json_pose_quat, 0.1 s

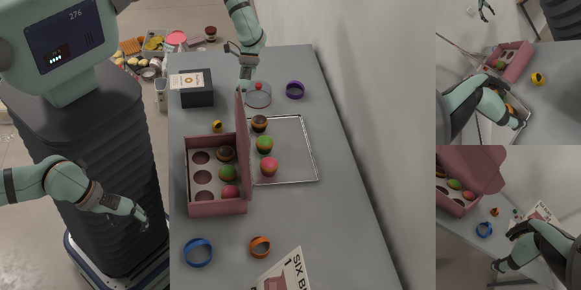R 435 -148 1012, 6 5 -100, 80 60 8, 55, tips 13 5 105, 18 73 106, 3 73 106. L 270 407 913, 0 0 -100, -57 82 0, 63, tips 13 -2 105, 18 -77 105, 3 -77 105. Base. Camera 969 -377 1880, -48 46 -75, 71 71 -2
{"right": {"position": [0.435, -0.148, 1.012], "rotation": [0.017, 0.446, 0.894, 0.034], "gripper": 0.055, "thumb": [0.013, 0.005, 0.105], "index": [0.018, 0.073, 0.106], "middle": [0.003, 0.073, 0.106]}, "left": {"position": [0.270, 0.407, 0.913], "rotation": [0.000, -0.301, 0.954, 0.000], "gripper": 0.063, "thumb": [0.013, -0.002, 0.105], "index": [0.018, -0.077, 0.105], "middle": [0.003, -0.077, 0.105]}, "base": [0.000, 0.000, 0.000]}

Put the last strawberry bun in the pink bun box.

{"right": {"position": [0.435, -0.148, 1.011], "rotation": [0.016, 0.446, 0.894, 0.034], "middle": [0.004, 0.073, 0.106]}, "left": {"position": [0.318, 0.397, 0.915], "rotation": [0.000, -0.280, 0.960, -0.001], "gripper": 0.064, "thumb": [0.013, -0.001, 0.105], "middle": [0.003, -0.078, 0.105]}}
